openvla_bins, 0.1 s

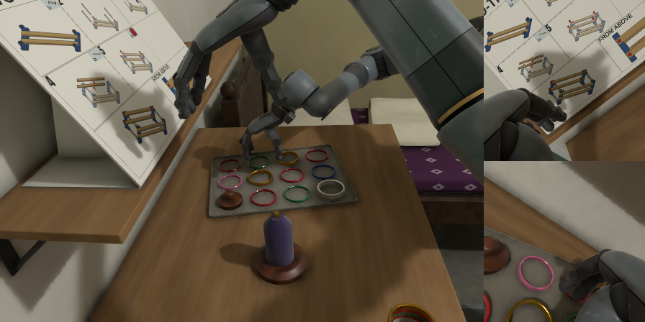R 59 -18 1035, 11 85 52, -93 -9 35, 73, tips 17 2 123, 28 91 125, 6 92 125, -17 92 121. L -9 -83 489, 11 84 52, 98 -1 -20, 96, tips 17 13 122, 29 -106 123, 6 -107 125, -18 -107 121. Camera 617, -11 -84 -53

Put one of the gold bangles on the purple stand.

126 133 129 129 130 128 195 128 128 128 128 128 128 128 128 128 128 128 128 128 128 128 128 128 128 255 128 128 128 128 128 128 128 128 128 128 128 128
